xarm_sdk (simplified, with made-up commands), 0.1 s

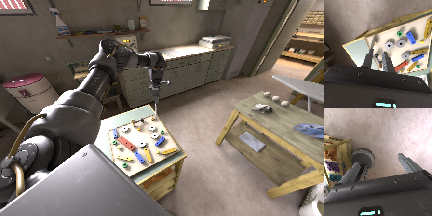R 451 -468 1166, 0 0 -100, 0 -100 0, 110. L 616 439 1023, 0 0 -100, -86 -50 0, 27. Base. Head 35 41. Camera 119 48 1512, 61 43 -66, 57 -82 0
right.set_servo_cartesian([450.6, -468.5, 1165.5, -180.0, 0.0, 0.0])
right.set_gripper_position(850)
left.set_servo_cartesian([616.4, 438.9, 1023.2, 179.9, -0.2, -59.7])
left.set_gripper_position(205)
base.move(0.0, 0.0, 0.0)
head.move(35.0, 41.5)

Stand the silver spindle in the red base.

right.set_servo_cartesian([450.4, -468.8, 1165.5, -180.0, 0.0, 0.0])
left.set_servo_cartesian([624.8, 456.9, 1007.0, 179.9, -0.1, -54.7])
base.move(-0.2, 0.0, 0.0)
